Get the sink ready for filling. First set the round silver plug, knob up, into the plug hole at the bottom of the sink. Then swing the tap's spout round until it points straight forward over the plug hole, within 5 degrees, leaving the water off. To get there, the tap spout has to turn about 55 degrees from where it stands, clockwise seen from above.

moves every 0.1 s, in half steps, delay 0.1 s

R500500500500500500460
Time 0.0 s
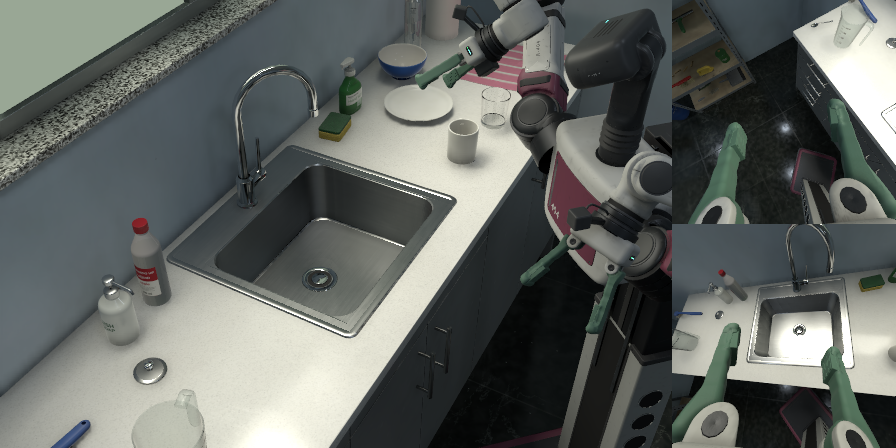C540 R541701597428568518556541572100e602676642 L571705446446576463435491575100e650672435

R495506509506500497500
R489514520513502492500
R481524533518504485500
R477530546523506480500
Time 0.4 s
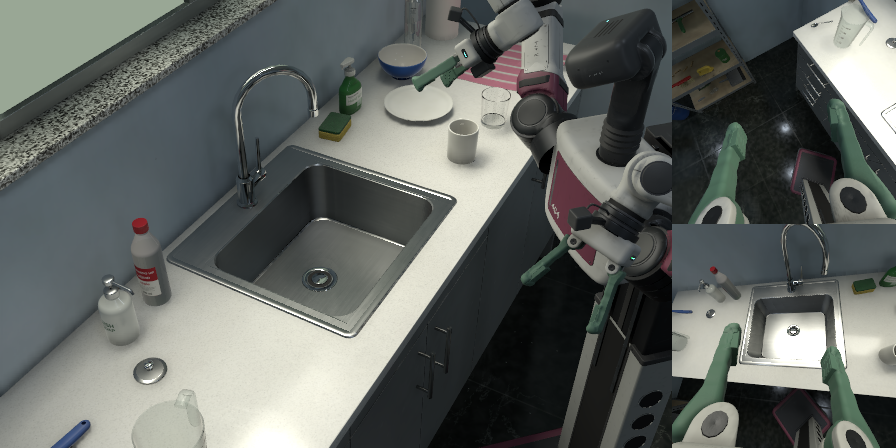C540 R539704601433570524560531574092e598676642 L571705446446576463435491575100e650672435

R474534553527506477500
R474536555526506475500
R477536556526506475500
R479536558526506475500
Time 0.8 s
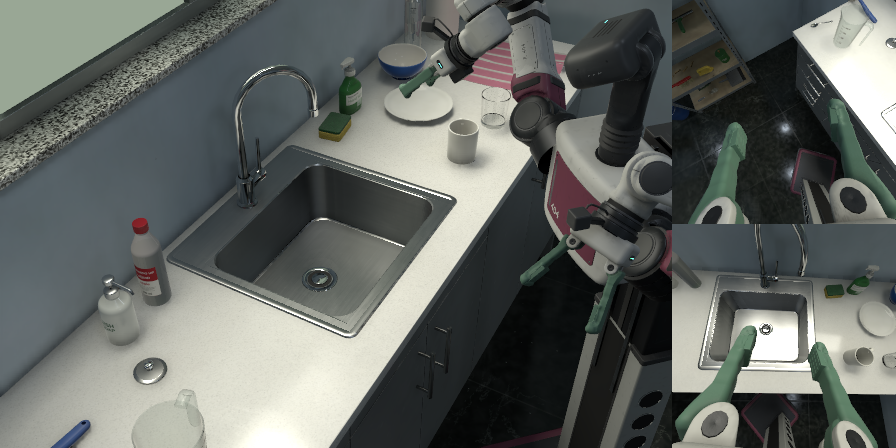C540 R533712613448575542566504575060e589677643 L571705446446576463435491576100e650672435

R479538560526504475500
R480542562526504474500
R478546566524504474500
R479548568524504474500e467528509
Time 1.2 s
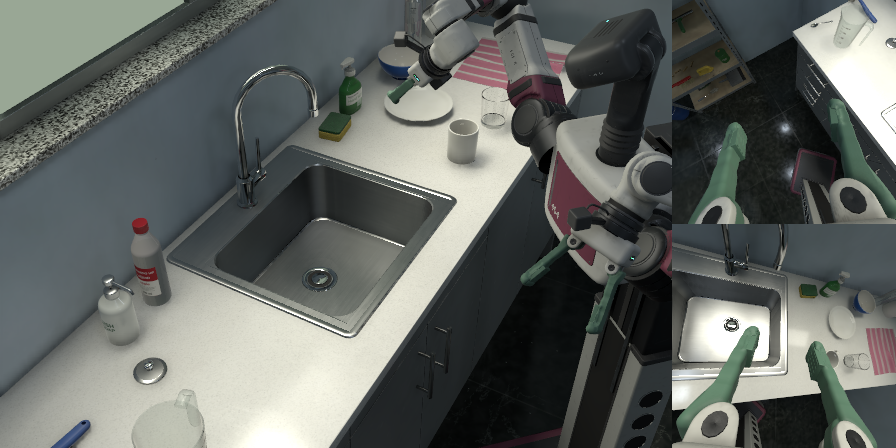C540 R528722627465574557566477571060e580684645 L571705446446576463435490575100e650672435

R481554572522504472500e480514503
R486556575522504470500e484512501
R488562577518502471500
R493564580515502469500e488508500
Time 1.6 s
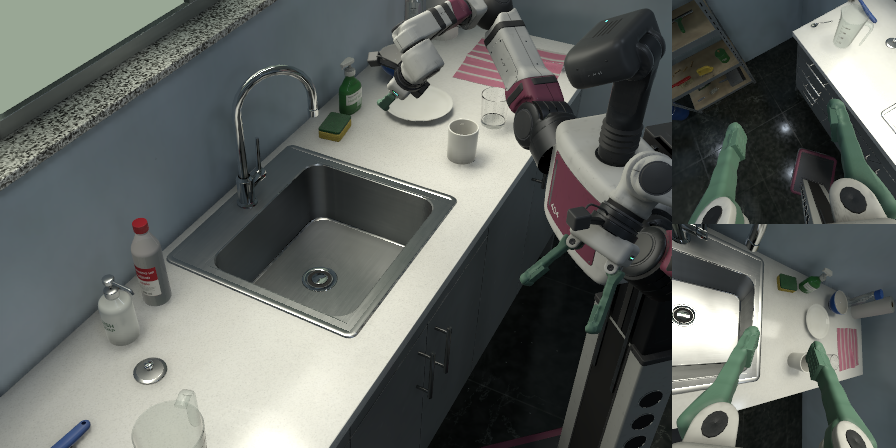C540 R524733641481570568561454564060e577686645 L571705446446576463435491576100e650672435

R497566582512502472500e488490490
R503564581510500474500e488494488
R507562582508500474500e491518508
R511562583506500477500e503568532
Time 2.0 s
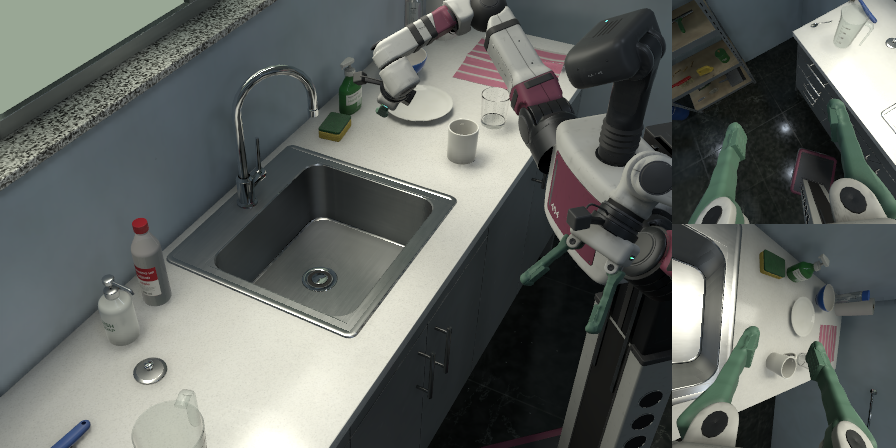C540 R525749662499566575548435558060e573688645 L571705446446576463435491576100e650672435

R513564583504498477500
R518564586502498477500
R520560588503498479500
R522556588503496479500
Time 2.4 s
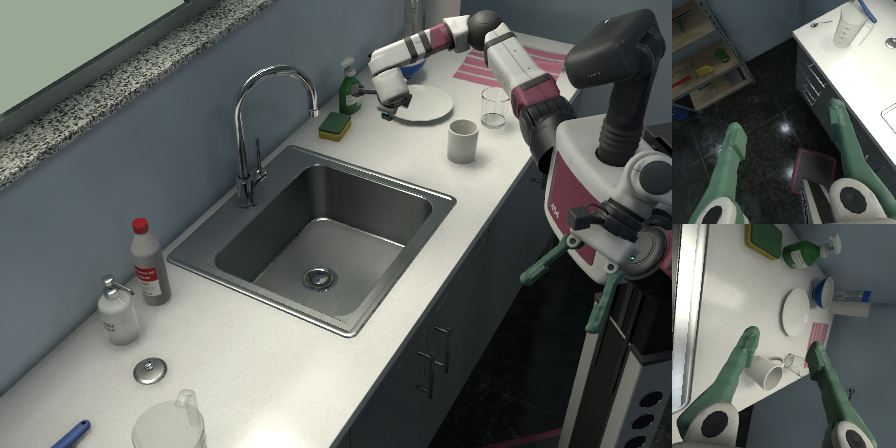C540 R529764681510564577536426557060e576705652 L571705447446576463435491576100e650672435

R526554585502494477500
R532554584502494477500
R532548576503494479500
R528540562501494482500
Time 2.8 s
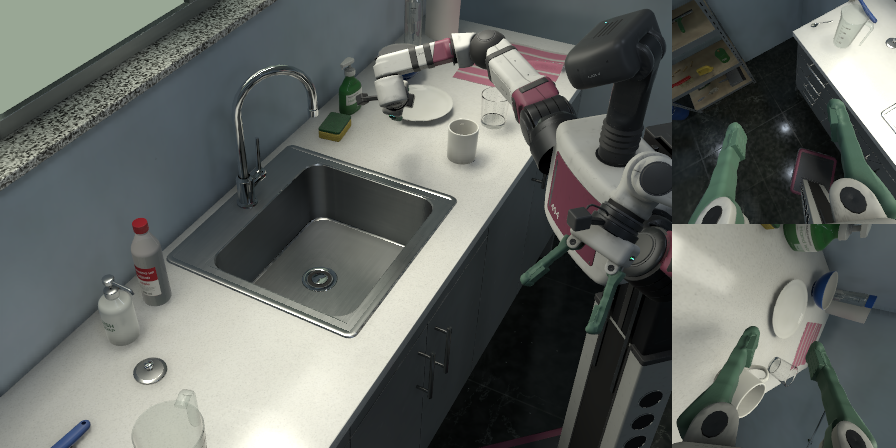C540 R534774697517561578522421557060e579714654 L571705446446576463435491575100e650672435

R519528542500496488500
R506510515501498494500
R500500500
R500498498
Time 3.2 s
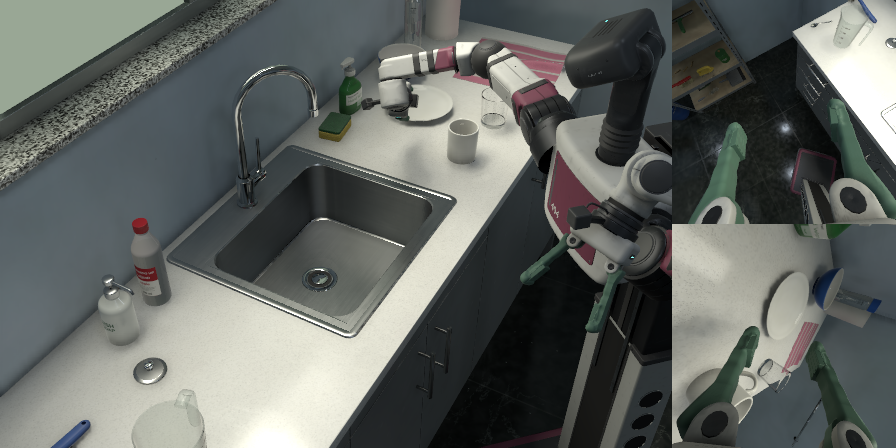C540 R538779705520559578514419557060e580721655 L571705447446576463435491575100e650672435

hold
R504500510504498501460
R512504524508496499460
R521508541514496496460
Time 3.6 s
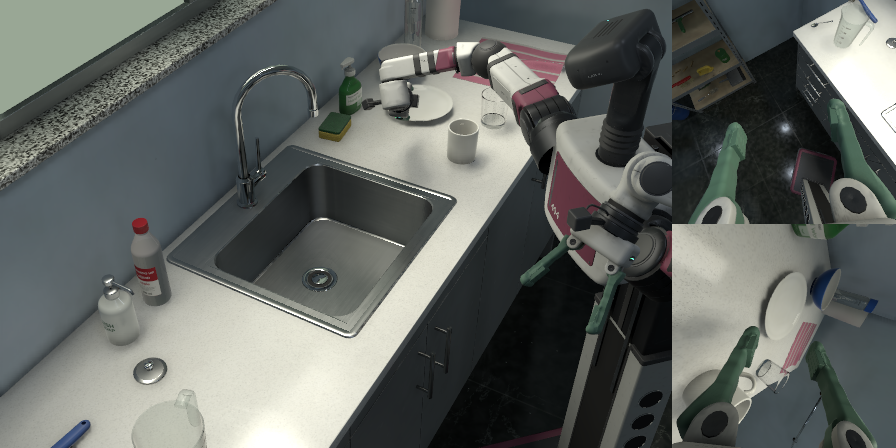C540 R539779707519556581513417555060e581721655 L571705446446576463435491575100e650672435

R529510554519496495500
R529510556520494497460
R523506545516494497500
R515504528512496498500
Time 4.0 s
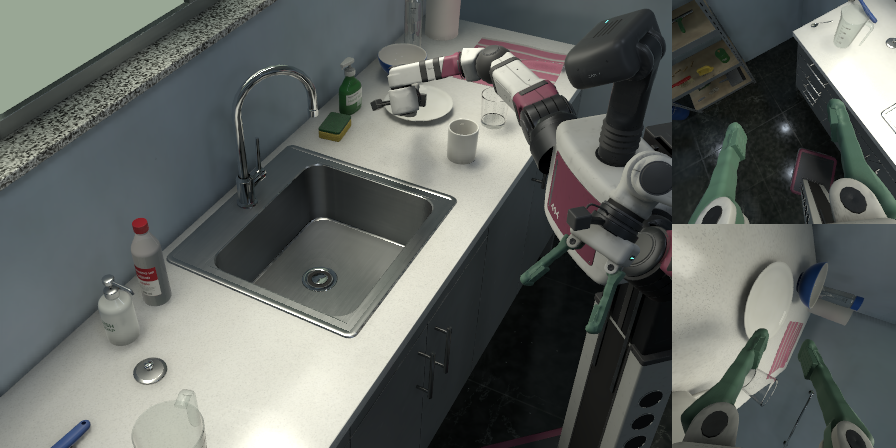C540 R545781719518544588508410544031e584725655 L571705446446576463435491575100e650672435

R506502511
hold
hold
hold
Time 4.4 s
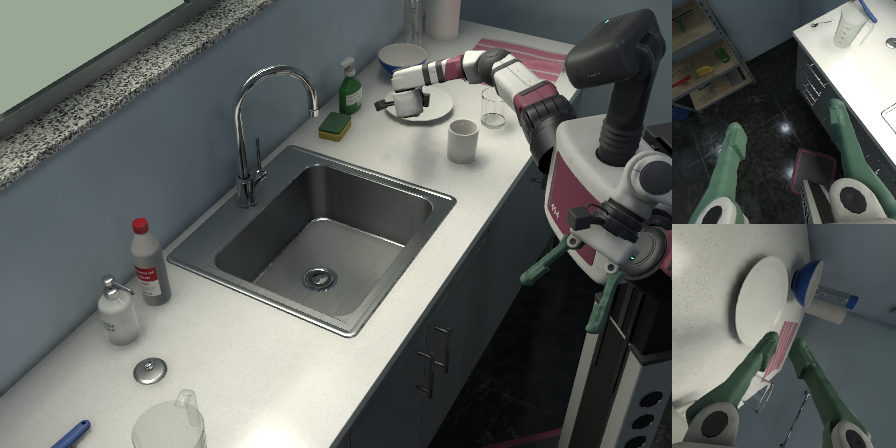C540 R546782720517542589508409541016e585726655 L571705446446576463435491575100e650672435

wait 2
R500504500 L500504500
R500514500e498516500 L500516500e500516500
R500530498e498532500 L500532500e500534502
R498544498e500544500 L500544500e500544498
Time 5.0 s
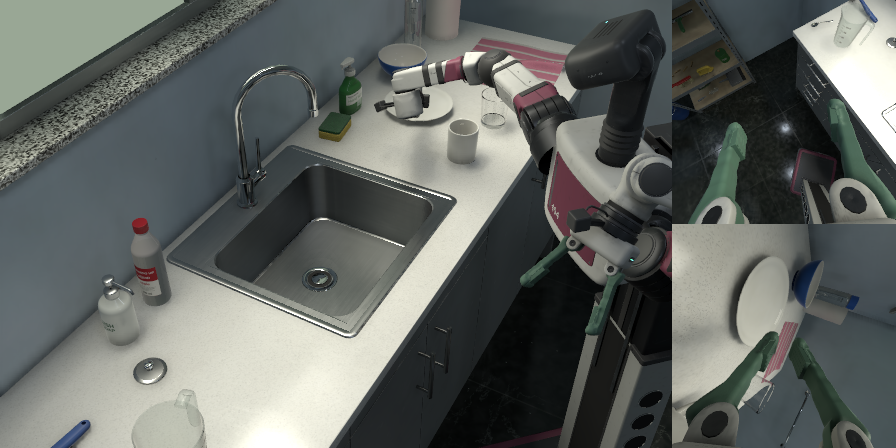C540 R546784720517542589508409541016e585730655 L571708446446576463435491575100e650675435

R498552500e500554498 L500550500e497546492
R500548500e500548498 L500548500e497544494
R500540500e500540500 L500542500e500540500
R502538500e500538500 L500538500e500540502
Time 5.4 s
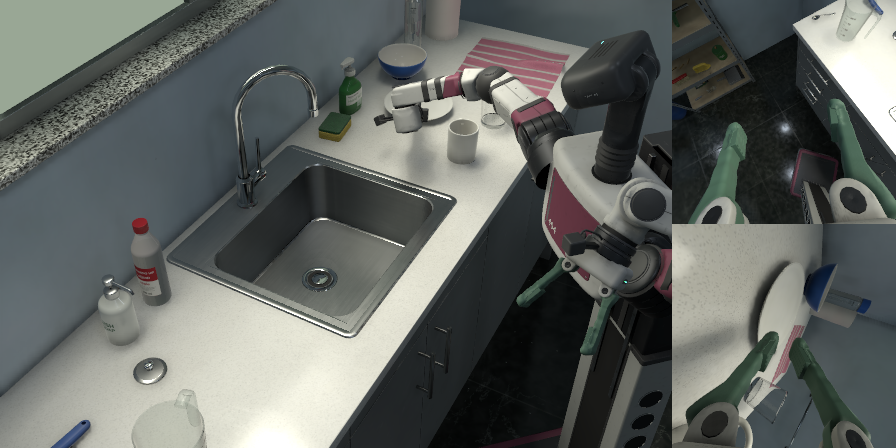C540 R545795720517542589508409541016e585741655 L571718446446576463435491575100e650685434

R502538500e500538500 L502538500e500540502
R500530500e498532500 L502532500e503536506
R500516500e498518500 L500518500e503524508
R500504500
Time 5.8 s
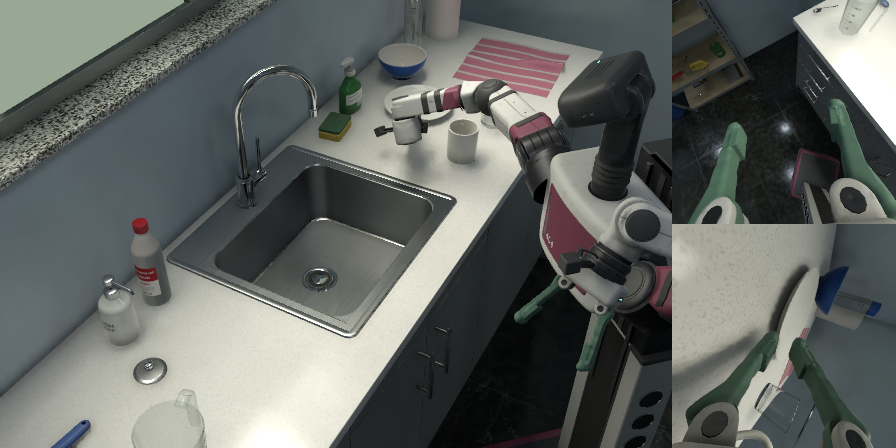C540 R545802720517542589508409541016e585747655 L571726446446576463435491575100e650692434

hold
L500500498
hold
hold
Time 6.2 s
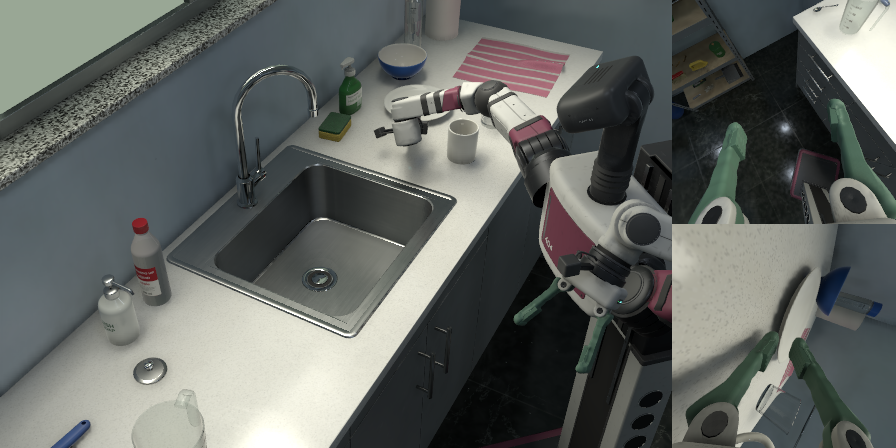C540 R546802720517542589508409541016e585747655 L571726446446576463435491575100e650693435

R501508508
R503518522
R502520528
R504514524
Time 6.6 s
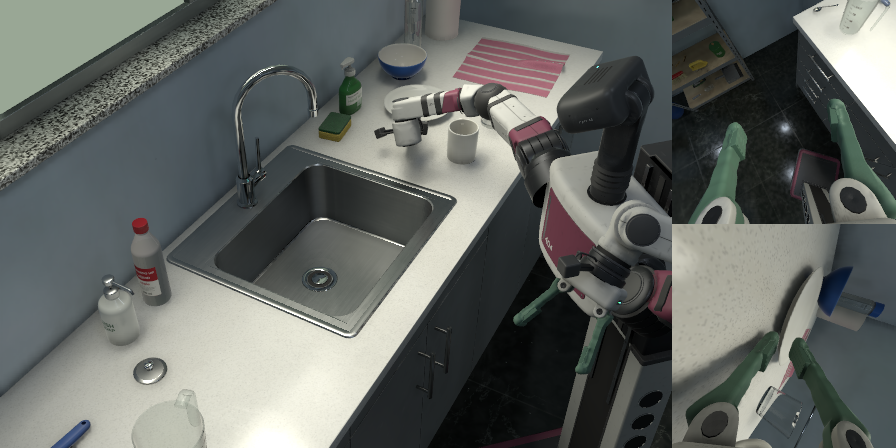C540 R546804722517542589508409541016e584750655 L571726446446576463435491575100e650693435

R503506518
R505504515
R505504517
R503504520
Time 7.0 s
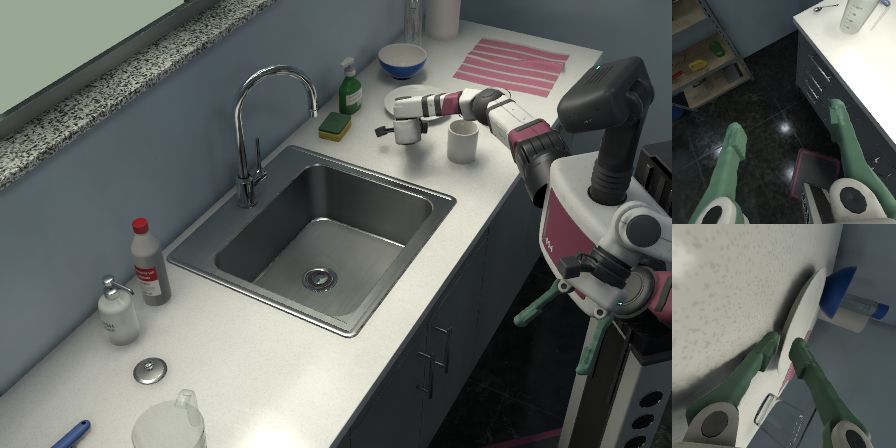C540 R547806727517542589508409541016e583752654 L571726446446576463435490575100e650693435

R503504516
hold
hold
hold
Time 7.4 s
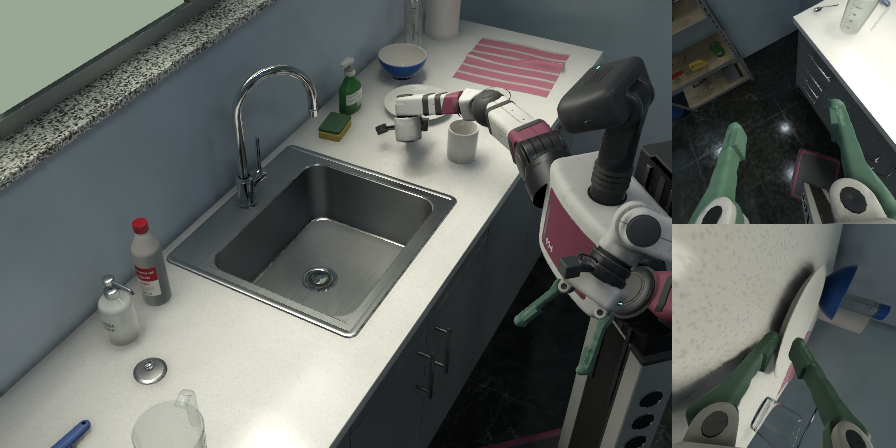C540 R547806729517542589508409541016e583753654 L571726446446576463435491575100e650693435

R501504506490500502500
R501504508478500503500
R504506510472500504500
R504506510469500507500
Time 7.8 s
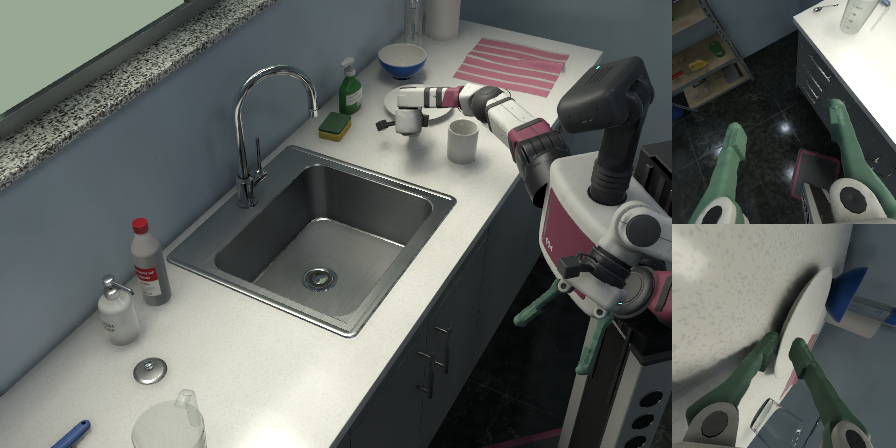C540 R547806730516552584509415551016e583751655 L571726446446576463435491575100e650693435

R501506508471500507500
R501506508478500503500
R501504504488500502500
hold
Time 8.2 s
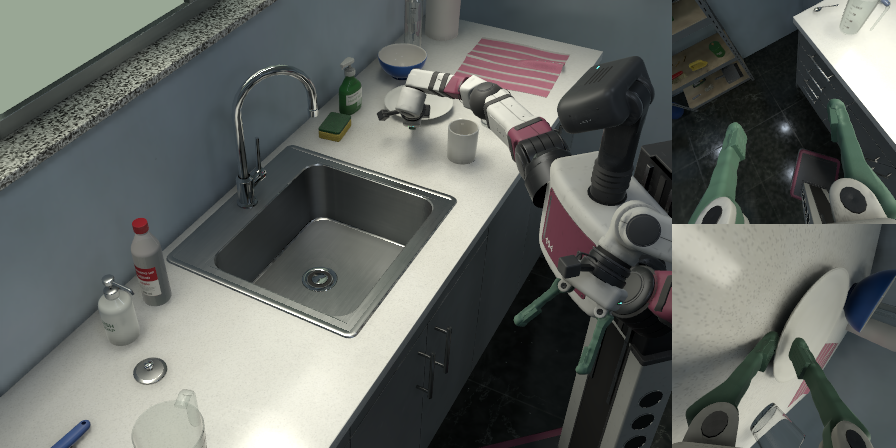C540 R547807731514568572513427567016e581748655 L571726446446576463435491575100e650693435

R500502502
hold
hold
R500502502500500500484
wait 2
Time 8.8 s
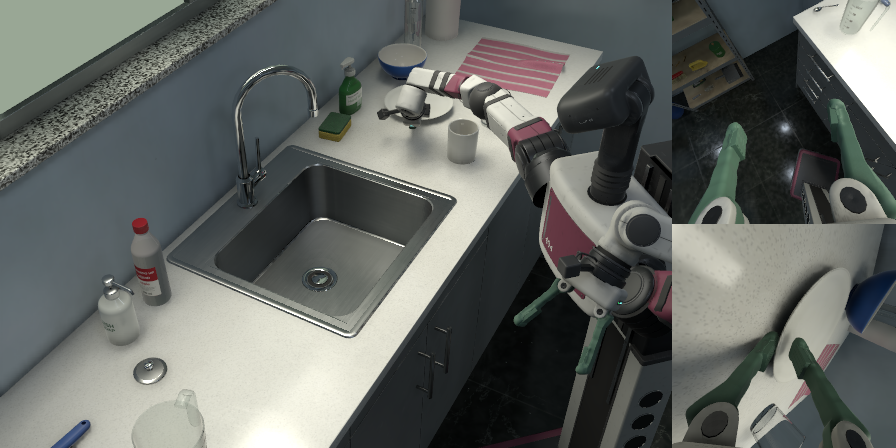C540 R547807731514568572513427567016e581748655 L571726446446576463435491575100e650693435

hold
hold
hold
R500498498
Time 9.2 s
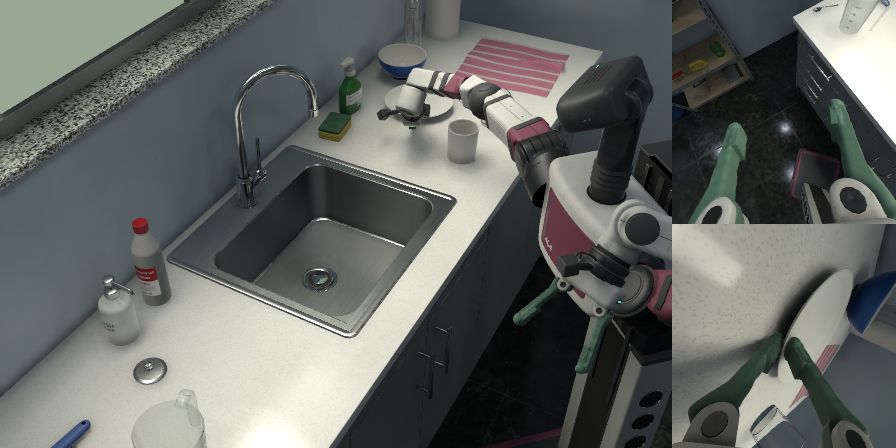C540 R547807731514568572513427567004e581748655 L571726446446576463435491575100e650693435

hold
R500498498
R499494496502500500500
R499490494506500499500
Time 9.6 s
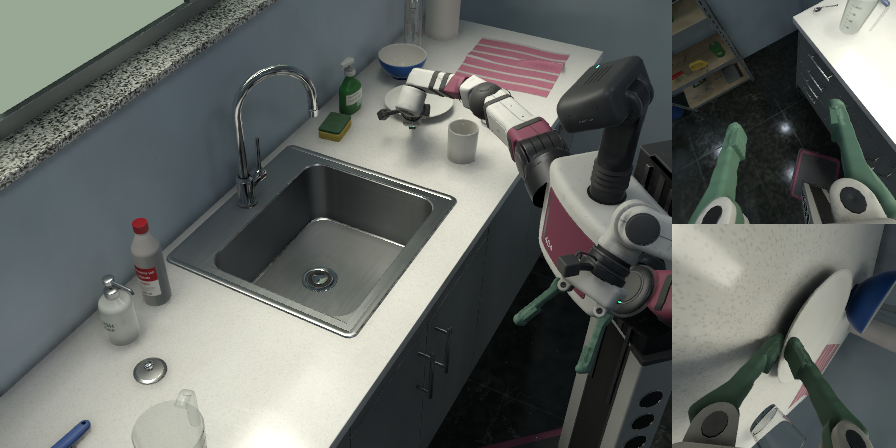C540 R547807731514567573512426566003e581748655 L571726446446576463435491575100e650693435

R499488494508500499500
R499484492510500498500
R499480492512500498500
R498478490516500497500
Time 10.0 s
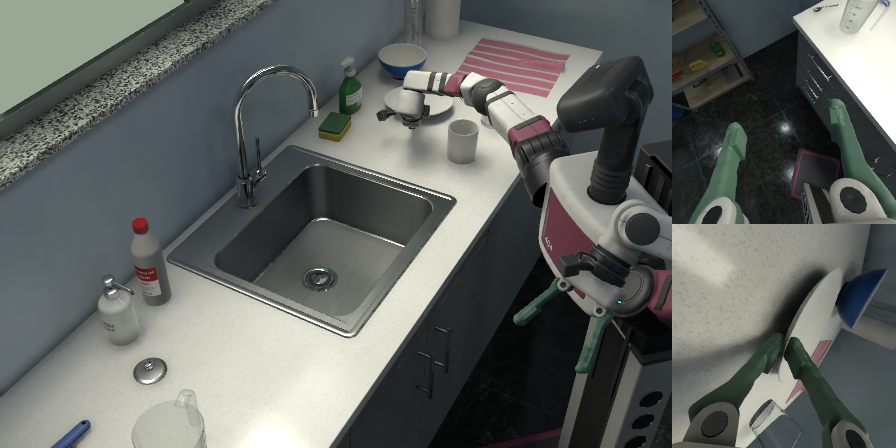C540 R547804730515561578511421560003e583745655 L571726446446576463435491575100e650693435

R498476490516500497500
R498474490515500495500
R498476490517500495500
R498476490518500497500
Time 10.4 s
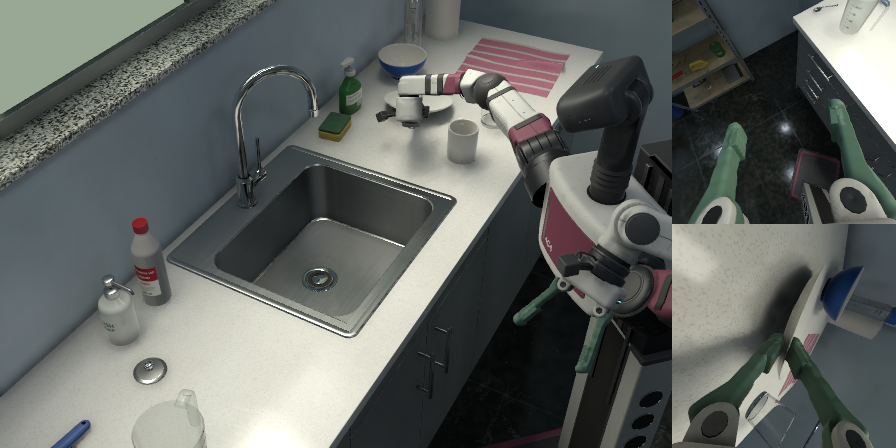C540 R547799728516551584509414550004e584742656 L571726446446576463435491575100e650693435

R499482494512500498500
hold
R500496498
hold
R499498496504500499500
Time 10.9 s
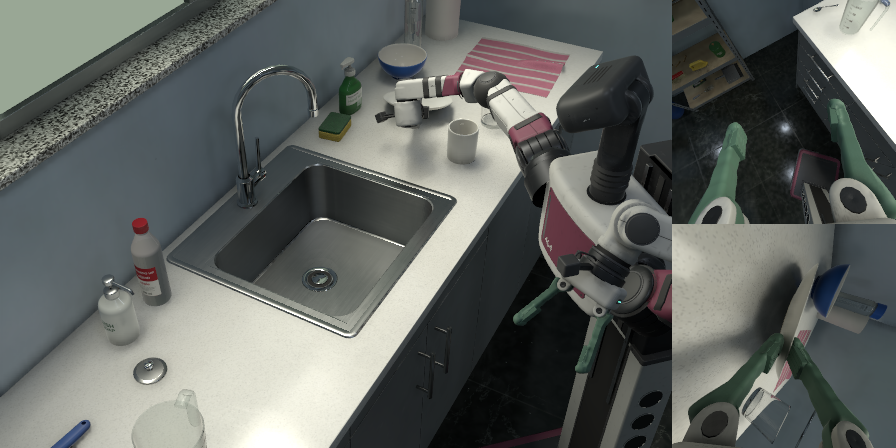C540 R546797727517548586509412547004e584741656 L571726446446576463435491575100e650693435

R495494485506498499500
R489490471506496499500
R483486456508494499500
R479486443510492498500
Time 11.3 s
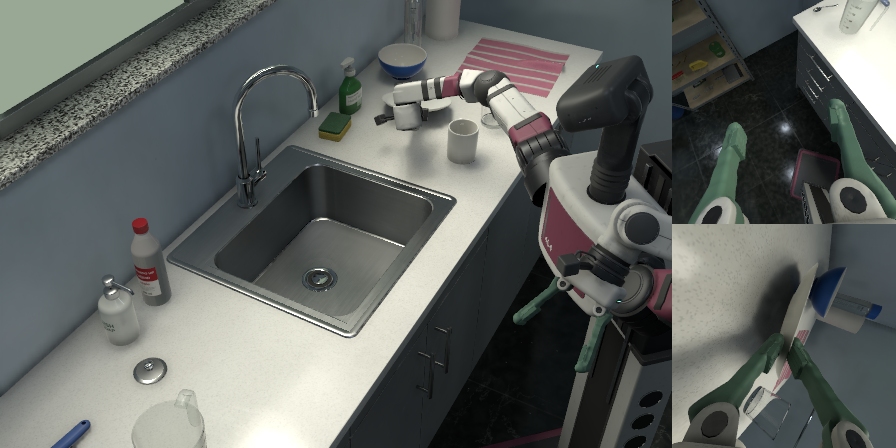C540 R545797724515546588508411545004e584740656 L571726447446576463435491575100e650693435

R478486437510490498500
R479486434510490498500
R483486434508488499500
R483486434508486501500
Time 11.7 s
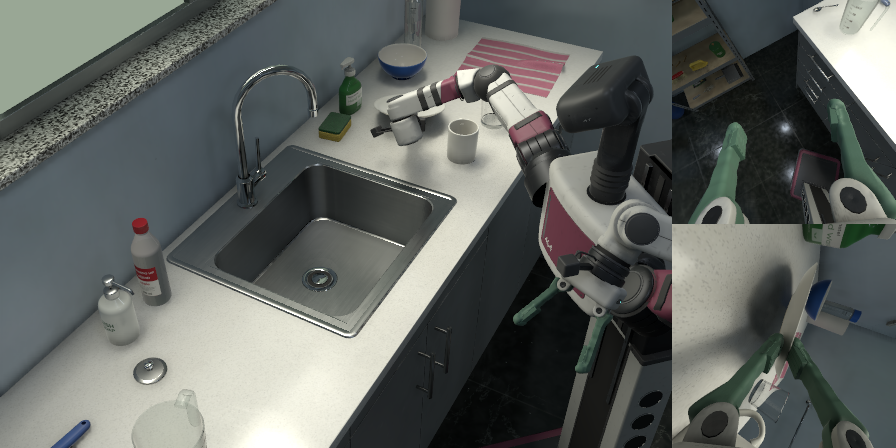C540 R540794709508539592503408539004e583735655 L571726446446576463435491575100e650693435

R483486434508486501500
R483486434508484499500
R481486434506482499500
R481486434504482499500
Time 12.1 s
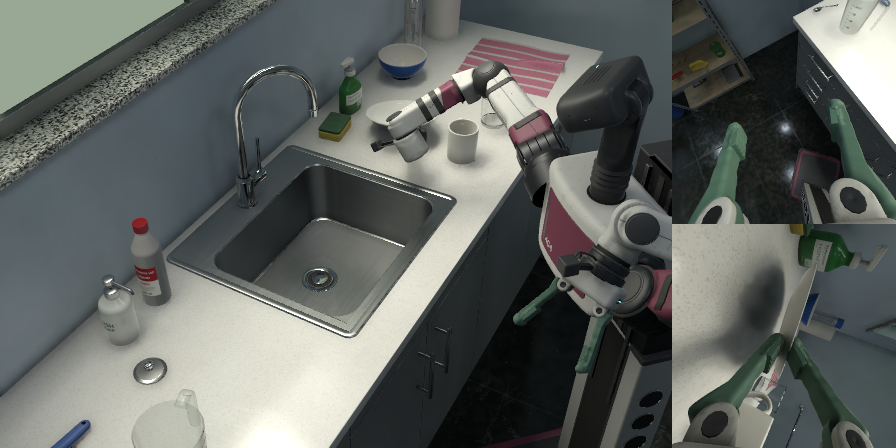C540 R536792696498535593499406535004e582734655 L571726446446576463435491575100e650693435

R479484434504482501500
R477484433502480502500
R475486435502478500500
R476486441500480500500
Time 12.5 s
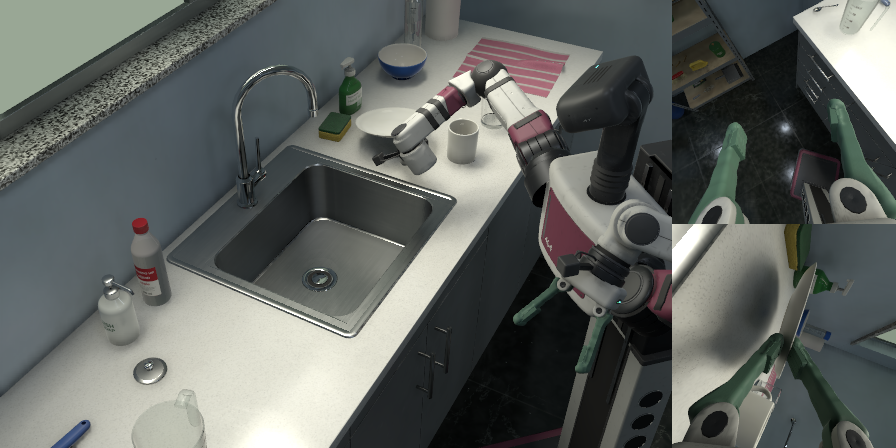C540 R531789679482534592493406534004e581734655 L571726446446576463435491575100e650693435

R480488453500484500500
R486490466502488500500
R493494481
R497496494502498500500
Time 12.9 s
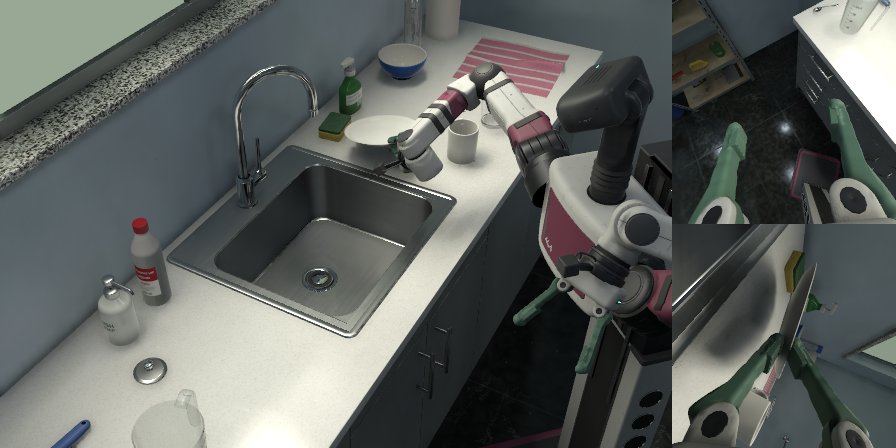C540 R528787670473535590489406534004e580735655 L571726446446576463435491575100e650693435

hold
hold
R502498500502500502500
hold
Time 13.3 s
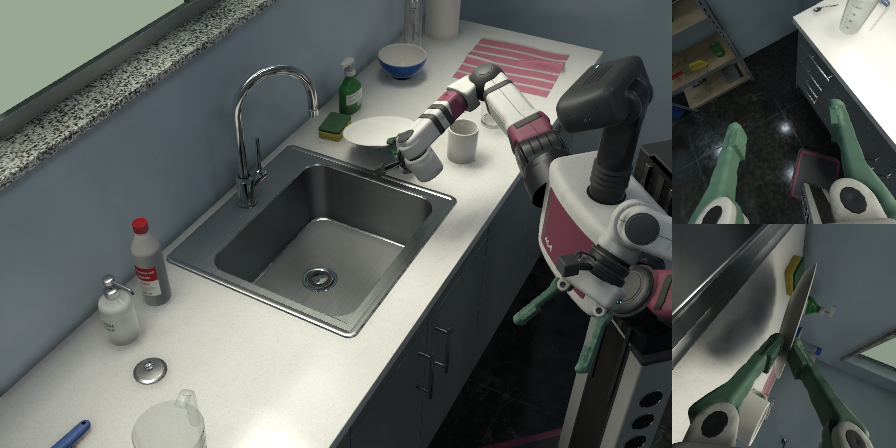C540 R527787669472535589489406533004e580736655 L571726446446576463435491575100e650693435

R499496492500496502500
R491492479500492500500
R482488462500488500500
R473486446500480500500
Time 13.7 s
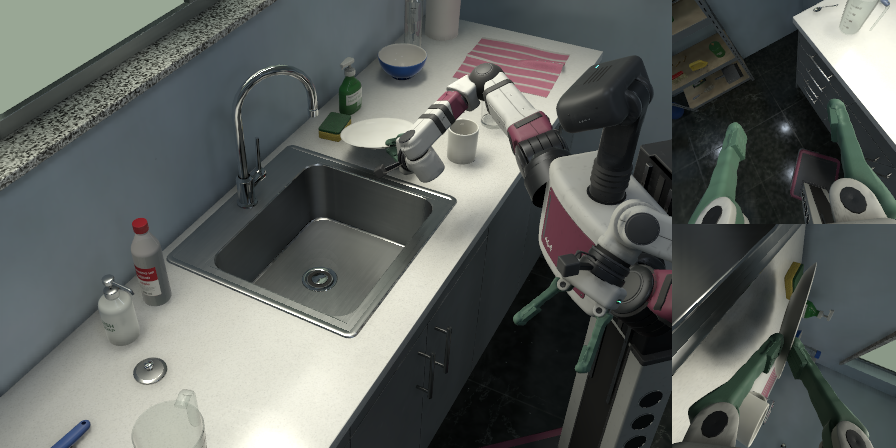C540 R525786665467537587487407534004e580736654 L571726446446576463435491575100e650693435

R467486436498476498500
R463486431496474499500
R461486431498474498500
R461486433497474496500
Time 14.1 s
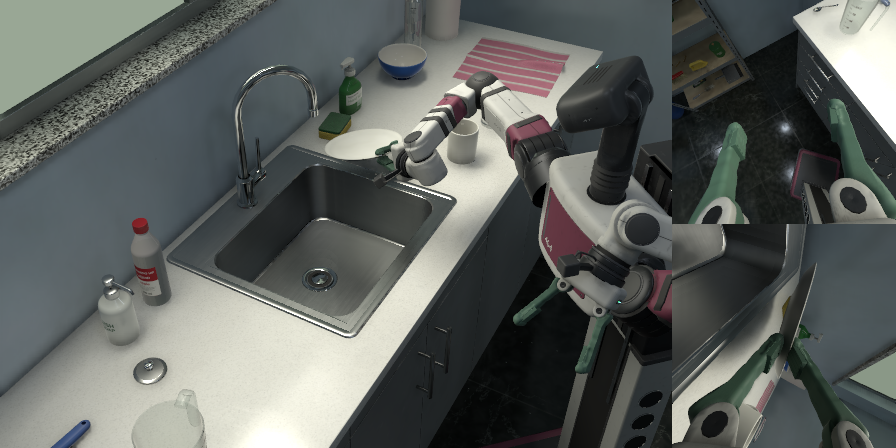C540 R517784650452541578478409534004e577743654 L571726446446576463435491575100e650693435

R459488434495472497500
R459488432495472497500
R459488432495474497500
R459488432495474497500
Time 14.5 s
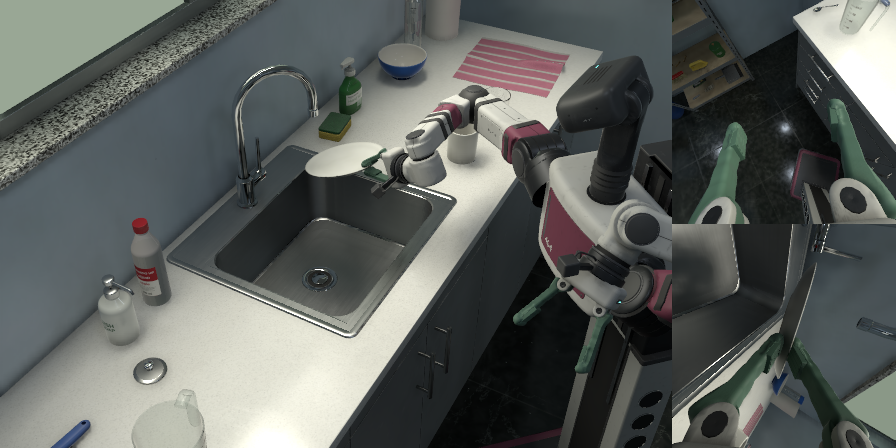C540 R508781635439546564467411533004e571751651 L571726446446576463435491575100e650693435

R459488432497472496500
R458488430497472496500
R458488430495474495500 L502500500
R460488427495474495500
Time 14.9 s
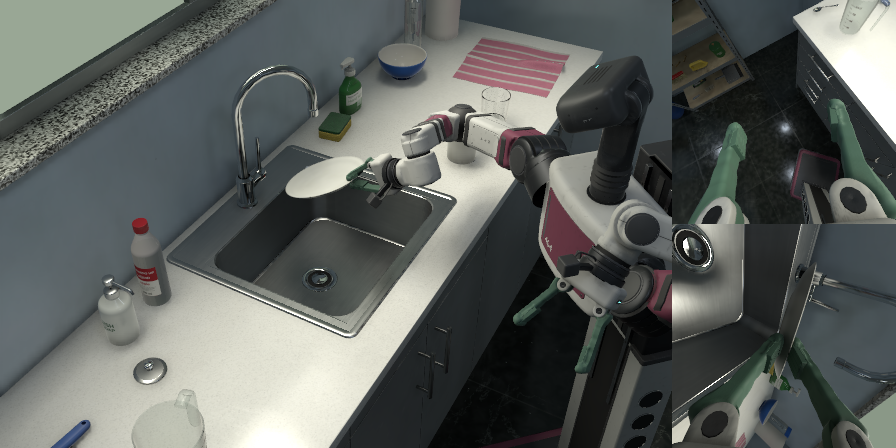C540 R498779619430552548456415529004e563760646 L571726446446576463435491575100e650693435

R460488427497474494500
R460488427497474494500
R460486425497474494500
R462484425497474494500
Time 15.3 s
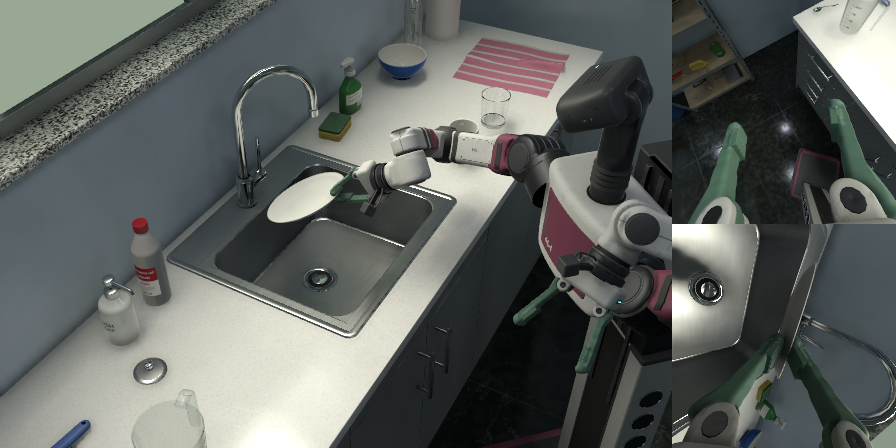C540 R489777603425558532446419521004e553769635 L571726446446576463435491575100e650693435

R462484425497476492500
R461484423497476492500
R461484423499474492500
R463482423498474490500
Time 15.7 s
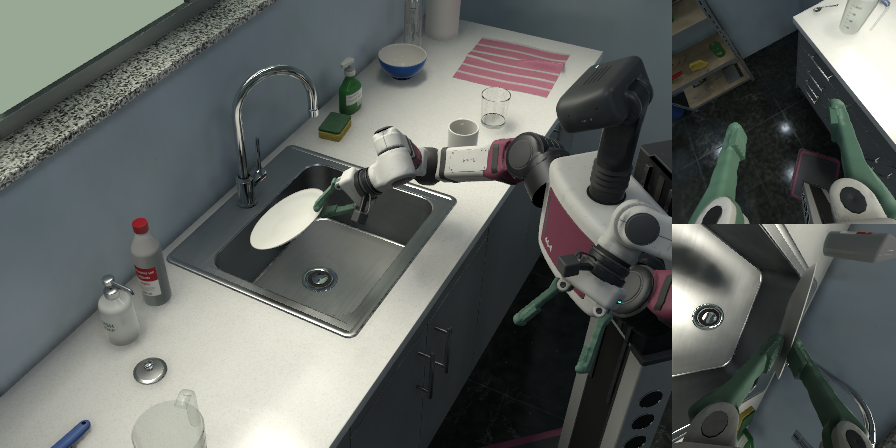C540 R480774586426565516436424512004e542773621 L571726446446576463435491575100e650693435

R465480423498476490500
R465478423498476490500
R467478422498476490500
R467476422500478490500
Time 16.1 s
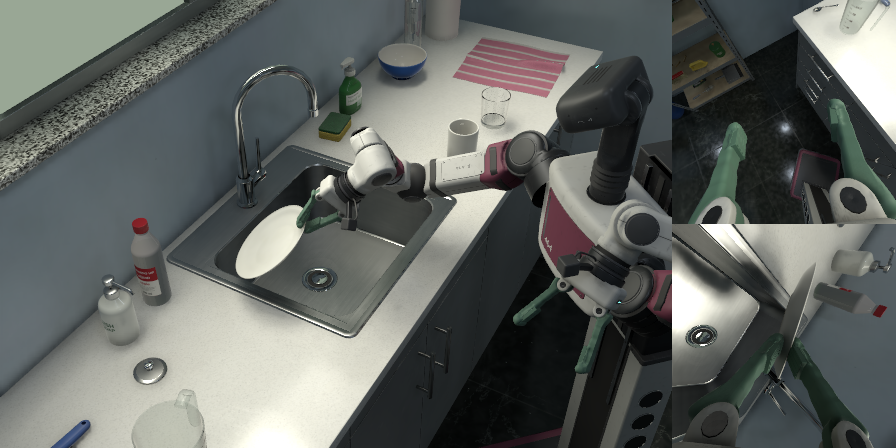C540 R473771570431572503428431501004e535772609 L571726446446576463435491575100e650693435

R469474422500478490500
R471474422500478490500
R473472421500478490500
R475472421500478490500
